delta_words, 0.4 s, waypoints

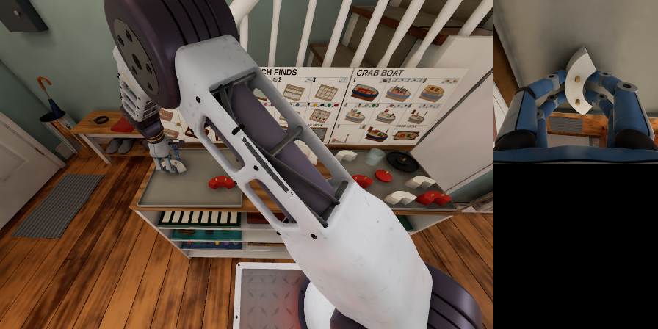R -310 521 456, 0 100 8, 1 8 -100, 26, tips 19 -19 145, 18 23 146, -18 23 146, -18 -19 146. Base. Camera 552, 0 76 66, 100 0 0

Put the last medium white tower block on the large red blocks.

R right 15 up 34 near 2 cw 5 close 15t499527486i500459477m500458477r500540477 B500500500
